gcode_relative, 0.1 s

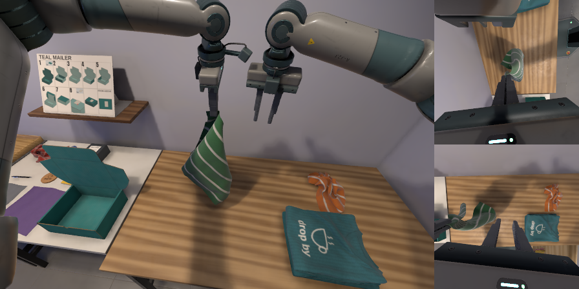R 639 -69 1375, 21 0 -98, -15 -99 -3, 34. L 642 94 1382, 20 2 -98, -98 1 -20, 2. Base. Head 8 40. Camera 142 12 1666, 76 11 -65, 14 -99 0

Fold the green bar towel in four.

T1 G91 G1 X-1.5 Y-4.5 Z4.1 A-0.3 B0.0 C0.7 S34.4
T2 G91 G1 X0.7 Y0.1 Z1.7 A0.8 B-0.1 C0.0 S2.0
